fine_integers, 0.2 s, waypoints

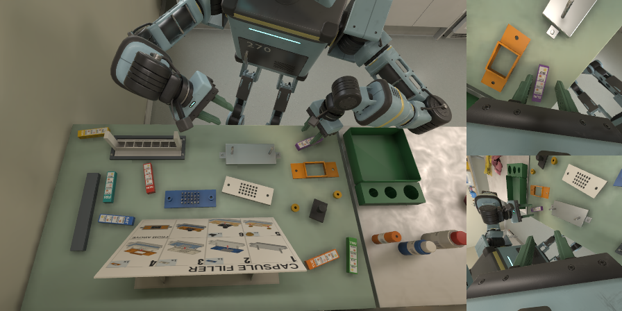R 520 -50 281, -32 62 -71, 58 -47 -67, 40. L 364 219 79, 13 -12 -98, -73 -69 -1, 46. Base. Camera 849 62 799, -40 -8 -91, -32 94 6
51954,-5036,28110,-21902,-9030,880,4002,36391,21904,7918,28155,-12182,2552,4569,0,0,0

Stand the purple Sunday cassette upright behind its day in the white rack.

51957,-5015,28102,-21890,-9054,838,4002,35865,22652,6426,28107,-12317,2594,4569,-3,-20,0
